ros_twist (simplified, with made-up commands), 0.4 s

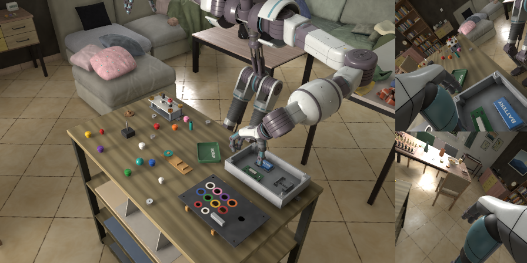R 418 -458 1313, -1 0 -100, 90 -44 -1, 119, tips 21 -14 152, 30 130 154, 6 130 155. L 586 535 1009, 2 0 -100, -5 100 -1, 98, tips 21 -1 153, 30 -117 156, 6 -121 155. Base. Camera 1390 1165 1862, -52 -61 -60, -76 65 0

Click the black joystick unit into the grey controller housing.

right_twist: {linear: {x: 0.000, y: 0.000, z: 0.000}, angular: {x: 0.00, y: 0.00, z: 0.00}}
right_gripper: {position: 0.119}
right_thumb: {thumb_x: 0.000, thumb_y: 0.000, thumb_z: 0.000}
right_index: {index_x: 0.000, index_y: 0.000, index_z: 0.000}
right_middle: {middle_x: 0.000, middle_y: 0.000, middle_z: 0.000}
left_twist: {linear: {x: 0.087, y: -0.209, z: 0.031}, angular: {x: 0.01, y: 0.01, z: 0.00}}
left_gripper: {position: 0.073}
left_thumb: {thumb_x: 0.000, thumb_y: -0.018, thumb_z: 0.001}
left_index: {index_x: 0.000, index_y: 0.025, index_z: 0.000}
left_middle: {middle_x: 0.000, middle_y: 0.036, middle_z: 0.000}
cmd_vel: {linear: {x: 0.000, y: 0.000}, angular: {z: 0.000}}
